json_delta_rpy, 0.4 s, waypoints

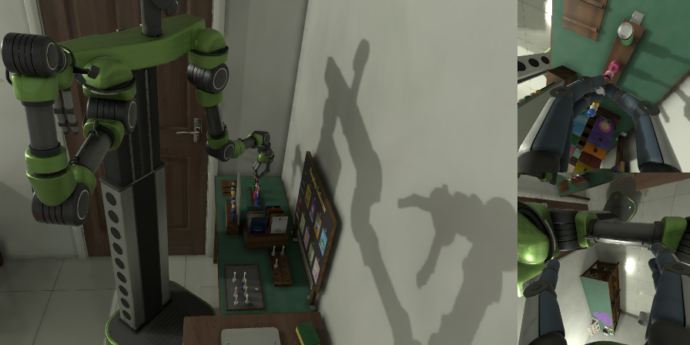R 188 -403 1703, -23 36 -90, 56 -71 -42, 126, tips 0 -75 146, 12 74 147, -12 74 147. L 93 661 886, -14 -20 -97, 54 80 -25, 0, tips 0 9 145, 12 -7 146, -12 -8 145. Base. Camera 1021 -940 2165, -42 71 -56, 83 55 9

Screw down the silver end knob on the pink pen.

{"right": {"position": {"x": 0.1, "y": -0.1, "z": 0.0}}, "left": {"position": {"x": 3.0, "y": -3.7, "z": 0.8}, "rotation": {"roll": -0.2, "pitch": -0.3, "yaw": -54.1}, "thumb": {"thumb_x": 0.0, "thumb_y": 0.0, "thumb_z": 1.0}, "index": {"index_x": 0.0, "index_y": -1.9, "index_z": 0.9}, "middle": {"middle_x": 0.0, "middle_y": -1.0, "middle_z": 2.0}}}
